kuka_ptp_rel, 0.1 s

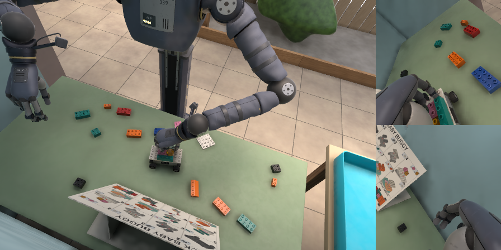R joints 77 59 -73 118 64 -69 40, 526 -201 334, 1 0 -100, 94 35 1, 44, tips 15 17 124, 24 76 125, 6 77 125, -10 41 66, -21 39 60. L joints 34 53 -67 111 72 -46 -34, 387 130 81, 0 -1 -100, -19 98 -1, 40, tips 15 -8 124, 15 -81 125, 6 -45 63, -10 -42 56, -22 -41 51. Torso joints 756. Base. Camera 831 290 883, -58 -11 -81, -29 96 8

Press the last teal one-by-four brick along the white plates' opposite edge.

L: PTP_REL {A1 -0.22, A2 -0.07, A3 -0.09, A4 -0.13, A5 -0.19, A6 0.22, A7 -0.07}
L: GRIP(24.9)
L: SET_thumb({thumb_x 0.9, thumb_y -3.4, thumb_z -0.3})
L: SET_index({index_x -0.1, index_y 3.0, index_z -1.7})
L: SET_little({little_x -0.6, little_y -1.7, little_z -0.2})
